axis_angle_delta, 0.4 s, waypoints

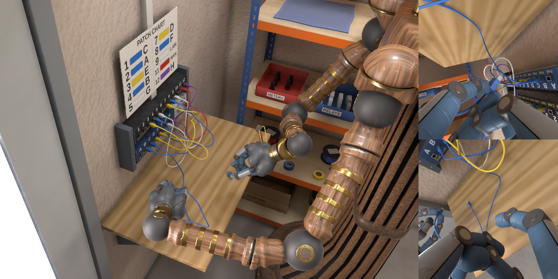R 467 244 238, 74 2 -68, -68 7 -73, 0, tips 0 18 152, 27 0 179, 0 -23 112, -27 0 179. L 643 393 196, 20 -86 -46, 80 42 -43, 0, tips 0 -33 116, 11 0 180, 0 8 148, -12 0 180. Base. Camera 266 1226 1254, 22 -72 -66, -94 -34 5

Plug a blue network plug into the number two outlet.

right position: 0.0 0.1 0.1; rotation: -0.62 0.22 0.75 0.3; thumb: 0.0 0.4 -0.4; index: 0.0 0.0 0.0; middle: 0.0 -0.2 0.1; ring: -0.1 0.0 0.0
left position: 2.0 -2.5 4.0; rotation: -0.38 -0.86 0.34 16.8; thumb: 0.0 -0.1 0.3; index: -1.5 -0.1 -0.9; middle: 0.0 0.8 -0.8; ring: 1.5 0.0 -0.9
base: 0.0 0.0 0.0
